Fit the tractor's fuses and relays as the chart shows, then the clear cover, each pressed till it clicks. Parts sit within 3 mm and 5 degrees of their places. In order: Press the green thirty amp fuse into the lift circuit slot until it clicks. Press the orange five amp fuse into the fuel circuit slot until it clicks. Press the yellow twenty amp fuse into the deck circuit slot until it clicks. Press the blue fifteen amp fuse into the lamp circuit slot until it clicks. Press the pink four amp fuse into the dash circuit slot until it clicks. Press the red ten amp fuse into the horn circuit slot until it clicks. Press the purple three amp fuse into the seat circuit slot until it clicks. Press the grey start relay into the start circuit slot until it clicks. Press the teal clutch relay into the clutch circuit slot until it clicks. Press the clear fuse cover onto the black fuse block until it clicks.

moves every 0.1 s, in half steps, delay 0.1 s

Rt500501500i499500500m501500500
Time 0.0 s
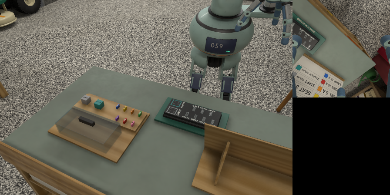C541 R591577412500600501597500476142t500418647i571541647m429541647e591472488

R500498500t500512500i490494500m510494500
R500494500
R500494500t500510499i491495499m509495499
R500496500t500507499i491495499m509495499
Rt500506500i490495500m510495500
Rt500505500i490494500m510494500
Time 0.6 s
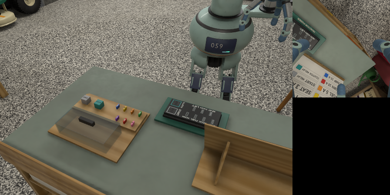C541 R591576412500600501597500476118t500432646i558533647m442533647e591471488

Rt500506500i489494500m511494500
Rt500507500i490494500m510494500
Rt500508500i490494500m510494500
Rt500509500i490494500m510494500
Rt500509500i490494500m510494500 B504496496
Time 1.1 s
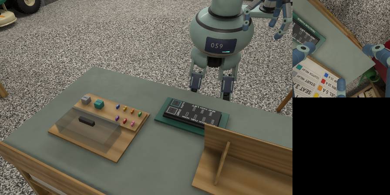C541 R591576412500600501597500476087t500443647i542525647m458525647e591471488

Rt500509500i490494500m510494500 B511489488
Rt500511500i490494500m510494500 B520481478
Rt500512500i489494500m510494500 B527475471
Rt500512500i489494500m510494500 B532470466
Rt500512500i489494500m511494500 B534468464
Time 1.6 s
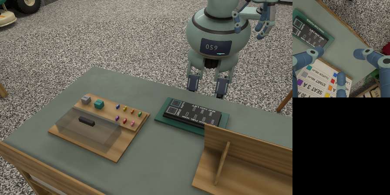C541 R576576407500600501595500470054t500459647i527516647m473516647e581471483

Rt500512500i495497500m505497500 B534467463
Rt500512500i495497500m505497500 B531470466
Rt500509500i499499500m501499500 B526474471
Rt500509496i485491493m515491493 B519481478
Rt500503500i499499500m502499500 B512489487
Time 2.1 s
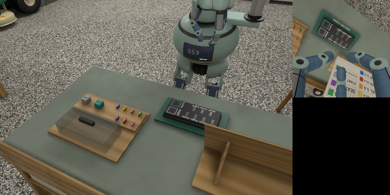C541 R541576398501600501591500458026t500477647i517510647m482510647e556471473

Rt500509497i489494495m511494495
Rt500498501i503502501m497502501
Rt500499501i505503502m495503502
Rt500497502
hold
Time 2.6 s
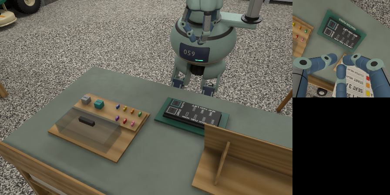C541 R536576398500600501590500456014t500482645i511507645m488507644e552471472

hold
hold
R489510500
R477522499
R462538497
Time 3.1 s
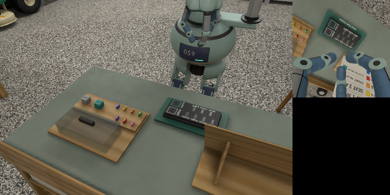C541 R535577397500600501590500456021t500481646i516509646m484509646e552472471

R451548497
R441558497
R434566498499502502500
R427576498
R424580496
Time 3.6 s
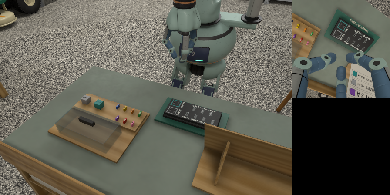C541 R521590396501600501590500456021t500481646i516509646m484509646e546476462

R425582497
R425584497499502502500
R428586496
R432586496
R441584497
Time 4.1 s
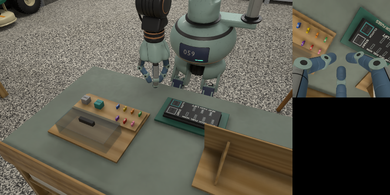C541 R501613395500600501589500455021t500481646i516509646m484509646e532489448

R449580498499502502500
R464570498
R477558499
R487540499
R496528500
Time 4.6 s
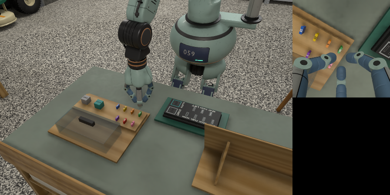C541 R489633395500600501589500454021t500481646i516509646m484509646e521503440

R498514499
hold
hold
hold
R505510498
R509520495498500499500
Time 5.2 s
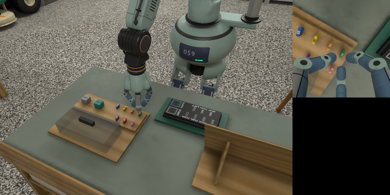C541 R488637394500600500589500454021t500481646i516509646m484509646e520506438

R507528494
R502530496
R500528500
R500522500
R500514500
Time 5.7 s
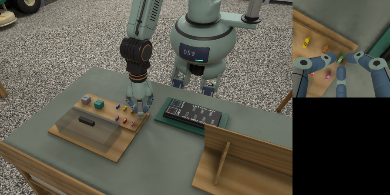C541 R489644394500600500589500454021t500481646i516509646m484509646e519510436

R500508500
hold
hold
Rt500505500i496498500m504498500
hold
Rt500505500i496497500m504498500
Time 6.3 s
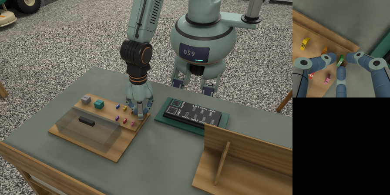C541 R489646394500600500589500454019t500483646i515509647m485509647e518512435

Rt500505500i496497500m504497500
Rt500505500i496497500m504497500
Rt500501500i499500500m501499500
Rt500517490i479488485m521488485
Rt500532476i464478463m537478463
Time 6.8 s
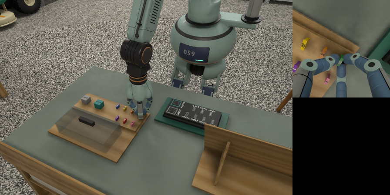C541 R489646394500600500589500454009t500488647i510506647m489507647e518512435

Rt500539464i459475445m541475445
Ri461475448m539476448
Rm539475449
Rt500536468
hold
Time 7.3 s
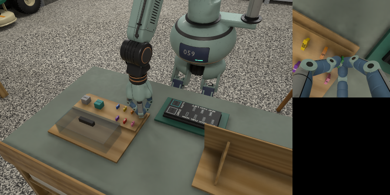C541 R489646394500600500589500454000t500492644i505506644m495506644e518512435

hold
hold
R500492500
R500482500
R502474501
R504468500
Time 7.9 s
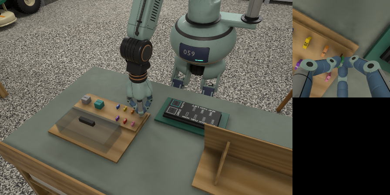C541 R489643394500600500589500454000t500492644i505506644m495506644e519510436

R520464500
R539464501
R559470503502500501500
R575476503
R586482501
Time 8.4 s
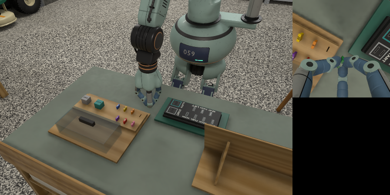C541 R502634394499600500589501454000t500492644i505506644m495506644e527500439

R592488502
R599494502500498500500
R597498502
R590500503
R584502502
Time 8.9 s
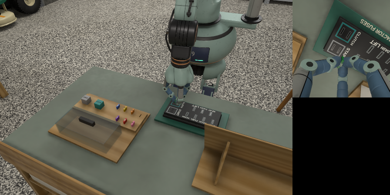C541 R525632395498600500589501455000t500492644i505506644m495506644e538495439

R568504503
R554508501
R535510499
R520512500502500501500
R510508502
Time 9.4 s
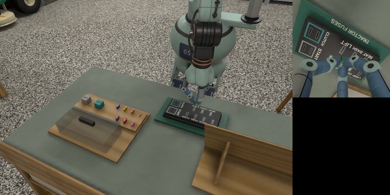C541 R539634396498600500589502454000t500492644i505506644m495506644e546494437

hold
R500500500
hold
R498502499
R497510501499502497500
R496520505
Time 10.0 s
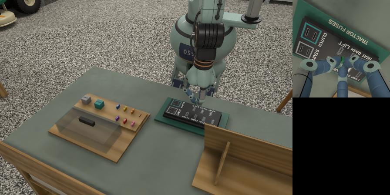C541 R540635396498600501589502454000t500492644i505506644m495506644e547495436

R497524503498502499500
R500524500
R500520500
R500514500
R500512500
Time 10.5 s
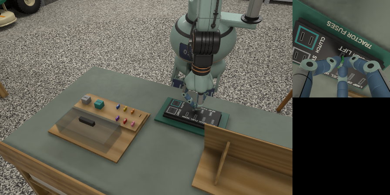C541 R540641396499600500588501453000t500492644i505506644m495506644e545499433

R500516500
R501518503
R501522503
R501520503
Ri462474449m538474449
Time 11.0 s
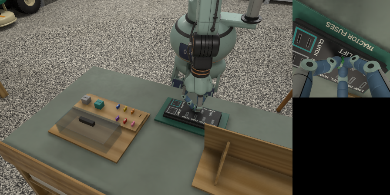C541 R540643396499600499588501453000t500493643i504506643m495507643e545501431

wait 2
R500506500t500520487i476484479m524484479
R501498498t500501500i499500500m501500500
R501494498t500498500i501501500m499501500
Rt500497500i503502500m497502500
R500496500t500498499
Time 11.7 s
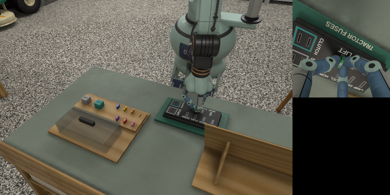C541 R540642396499600500588501453004t500490645i506508645m494508645e545500432

R500494500
R500492500t500499499
R499490502
R495482502501498498500
R492478503502496496500t500501500
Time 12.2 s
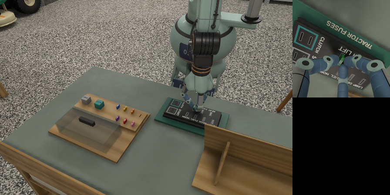C541 R540641396499600500588501453009t500487644i508509644m492509644e545499433

R495484502t500499501i503500501m497500501
Rt500497502i505500501m495500501
Rt500496502i506500502m494500502
Rt500501502i500497502m500497502
Ri499498501m501498501
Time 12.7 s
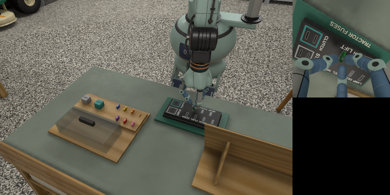C541 R539637397501600500589500455014t500485645i512509645m488509645e545497435

Rt500503501i497498501m503497501
Rt500504500i496497500m504497500
R500498500t500505500i496497500m504497500
Rt500505500i495497500m505497500
R500500500t500505500i495497500m505497500
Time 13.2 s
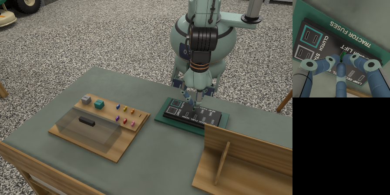C541 R539637397501600500589500455005t500490646i509505647m491505647e545497435

Rt500503500i497499499m503499499
Rt500505498i494497497m506497497
R500504500i493496496m507496496
R500506500i494496497
R500510500
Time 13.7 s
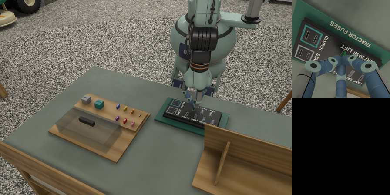C541 R539638397501600500589500455000t500493647i507504647m493504647e545497435

R499514502
R501516503t500505498
R501518503
hold
Ri495498498
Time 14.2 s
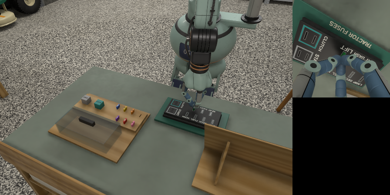C541 R539639397501600500589499455000t500492648i506503646m494503647e544498434

Rt500505498m506498498
hold
Ri495499498m505498498
R499508502t500504497
R499498502
R498486499
R492474499i495498497m505498497
R474470500t500500499i499500498m502500498
R452470501t500493500i506504499m495504499
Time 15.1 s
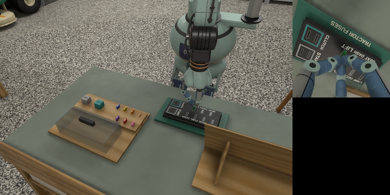C541 R538636397501600500589500455000t500492647i506504647m493504647e544496436

R429478503t500489500i510506500m490506500
R412482504
R399490503
R393498503
R390506504499502502500
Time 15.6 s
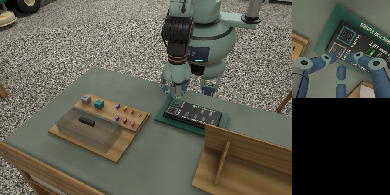C541 R518630397501600500589499455021t500482646i516509647m484509647e535494441

R391512502
R395518502i500499500m500499500
R406524502
R427528504
R447530502
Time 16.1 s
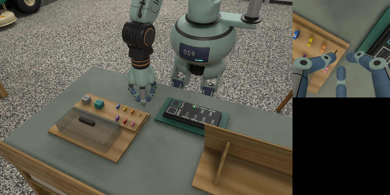C541 R490634397501600500589499454022t500481646i517509647m483509647e521502441

R470528500
R487522501
R496512500
hold
R500502500
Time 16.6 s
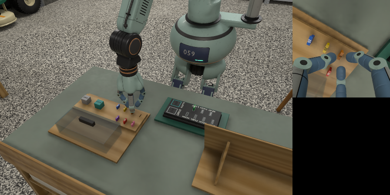C541 R482640397501600500589499454022t500481646i516509647m484509647e515509439

hold
hold
hold
R503510499
R503520499
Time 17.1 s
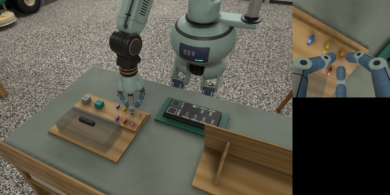C541 R482641397501600500589499454022t500481646i516509647m484509647e515509439

R501522498
R501520498
R500514500
R500508500
hold
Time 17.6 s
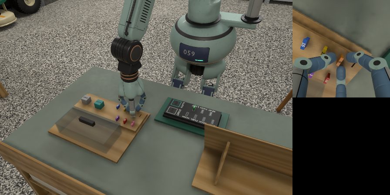C541 R482645397501600500589499454022t500481646i516509647m484509647e514512437

hold
Rt500505500i495498500m505498500
hold
Rt500505500i495498500m505497500
Rt500505500i495497500m505497500
Rt500505500i495497500m505497500
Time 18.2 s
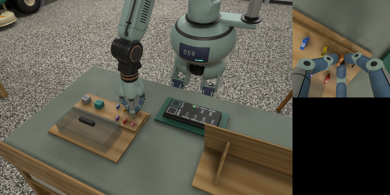C541 R482646397501600500589499454012t500486647i512507647m488507647e514512437

Rt500499500i495497500m501499500
Rt500509495i489493493m512492492
Rt500526482i471482473m531481472
Rt500539468i461477452m541476450
Rt500539467i461477449m540476449
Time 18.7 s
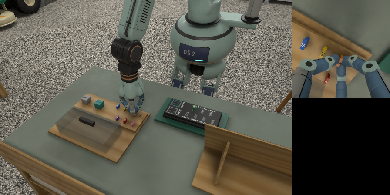C541 R482646397501600500589499454001t500489646i505504645m494504645e514512437

Rt500533474i465478459m536478459
Rt500528479i469480467m532480467
hold
hold
R500492500
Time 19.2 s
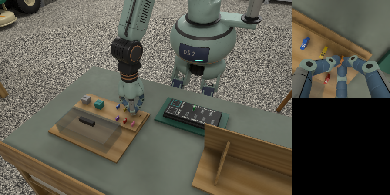C541 R482646397501600500589499454000t500490645i504505644m495505644e514512437

R502480501
R504470500
R509468499502500501500
R528470495
R550476489
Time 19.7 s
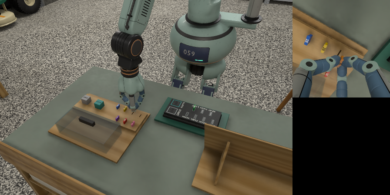C541 R483640397500600500589500454000t500490645i504505644m495505644e516508439

R570480484
R583488483
R595494481
R603498478
R605500477
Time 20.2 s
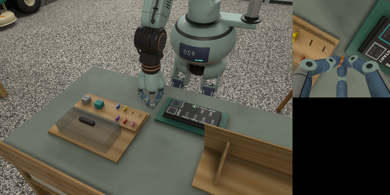C541 R503636393500600500589501454000t500490645i504505644m495505644e527502437

R604500479502498501500t500530477i467479463m534479463
R599500481t500529480i469480467m532480467
R591502480
R573506485
R558508490t500529479
